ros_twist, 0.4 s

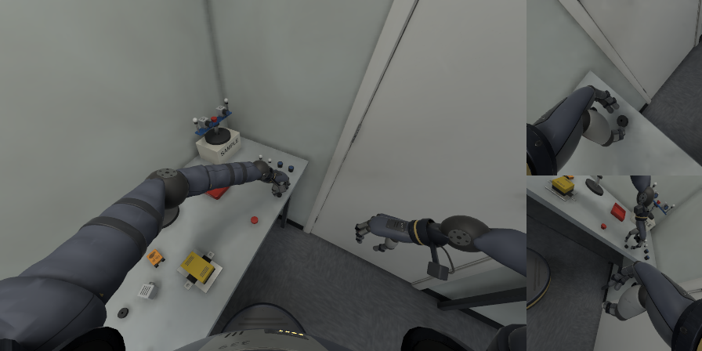R 340 -330 143, 0 0 -100, 64 77 -1, 30, tips 15 24 125, 24 70 125, 7 70 125, -10 40 66, -21 39 60. L 620 -76 39, -1 0 -100, -64 77 1, 38, tips 15 -22 124, 24 -74 125, 6 -74 125, -10 -40 66, -21 -39 59. Base. Head 0 48. Camera 129 0 690, 67 0 -74, 0 -100 0

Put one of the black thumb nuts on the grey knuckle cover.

right_twist: {linear: {x: 0.000, y: 0.000, z: 0.000}, angular: {x: 0.00, y: 0.00, z: 0.00}}
right_gripper: {position: 0.030}
right_thumb: {thumb_x: 0.000, thumb_y: 0.000, thumb_z: 0.000}
right_index: {index_x: 0.000, index_y: 0.000, index_z: 0.000}
right_middle: {middle_x: 0.000, middle_y: 0.000, middle_z: 0.000}
right_ring: {ring_x: 0.000, ring_y: 0.000, ring_z: 0.000}
right_little: {little_x: 0.000, little_y: 0.000, little_z: 0.000}
left_twist: {linear: {x: 0.001, y: -0.001, z: -0.005}, angular: {x: 0.00, y: 0.00, z: 0.00}}
left_gripper: {position: 0.036}
left_thumb: {thumb_x: 0.000, thumb_y: 0.006, thumb_z: 0.000}
left_index: {index_x: 0.000, index_y: 0.000, index_z: 0.000}
left_middle: {middle_x: 0.000, middle_y: 0.000, middle_z: 0.000}
left_ring: {ring_x: -0.001, ring_y: 0.000, ring_z: 0.004}
left_little: {little_x: 0.000, little_y: 0.001, little_z: 0.004}
cmd_vel: {linear: {x: 0.000, y: 0.000}, angular: {z: 0.000}}
head: {pan: 0.00, tilt: 0.00}
